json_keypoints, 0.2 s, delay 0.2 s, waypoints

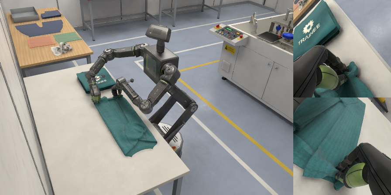R 535 -89 29, 1 0 -100, 0 100 0, 0, tips 15 36 125, 21 51 126, 1 51 126, -13 48 122, -28 49 109. L 354 -86 29, 0 2 -100, -1 100 2, 0, tips 13 -38 124, 22 -52 126, 3 -52 126, -13 -47 122, -27 -49 109. Base. Camera 987 1573 1274, -39 -72 -58, -89 46 2
{"right": {"points": [534.4, -89.1, 148.7, 535.2, -98.7, 28.7, 535.3, -78.7, 28.8], "thumb": [14.8, 35.9, 124.7], "index": [21.4, 51.0, 125.9], "middle": [1.4, 50.5, 125.6], "ring": [-12.6, 47.8, 122.2], "little": [-28.0, 49.3, 109.0]}, "left": {"points": [354.4, -88.2, 149.2, 353.9, -75.7, 29.4, 354.1, -95.7, 29.0], "thumb": [12.7, -37.9, 124.3], "index": [21.5, -51.7, 125.8], "middle": [3.1, -52.3, 125.7], "ring": [-13.0, -47.0, 122.1], "little": [-27.1, -48.6, 109.3]}, "base": [0.0, 0.0, 0.000]}

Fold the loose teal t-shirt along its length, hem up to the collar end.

{"right": {"points": [538.4, -79.5, 208.7, 539.8, -89.9, 88.8, 540.0, -69.9, 88.7], "thumb": [20.8, 78.9, 100.6], "index": [18.1, 26.0, 113.0], "middle": [5.4, 38.0, 118.9], "ring": [-12.4, 46.9, 121.8], "little": [-27.8, 49.8, 109.0]}, "left": {"points": [350.2, -73.1, 209.2, 349.6, -62.1, 89.3, 349.9, -82.4, 89.2], "thumb": [20.6, -78.8, 100.2], "index": [18.7, -28.1, 113.6], "middle": [5.1, -39.9, 119.6], "ring": [-12.8, -46.5, 121.9], "little": [-27.1, -48.5, 109.3]}, "base": [0.9, -0.1, 0.000]}
